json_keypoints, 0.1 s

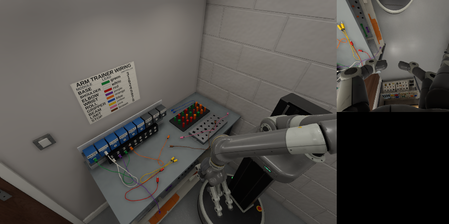R 467 2 324, 14 0 -99, 0 100 0, 26, tips 0 -26 158, 30 125 157, 0 23 160, -30 125 157. Base. Camera 761 207 1084, -34 -66 -67, -88 48 -2
{"arm": {"points": [450.2, 1.4, 442.4, 466.8, -21.3, 323.5, 466.9, 24.8, 323.7], "thumb": [0.0, -25.9, 157.9], "index": [30.3, 125.0, 156.6], "middle": [0.0, 23.4, 159.9], "ring": [-30.3, 124.9, 156.8]}, "base": [0.0, 0.0, 0.000]}

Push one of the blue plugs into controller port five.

{"arm": {"points": [449.9, 1.1, 442.6, 466.5, -21.7, 323.7, 466.6, 24.8, 323.9], "thumb": [0.0, -25.9, 158.0], "index": [30.3, 125.5, 156.9], "middle": [0.0, 23.9, 159.9], "ring": [-30.3, 125.2, 157.0]}, "base": [3.4, -0.2, -0.103]}
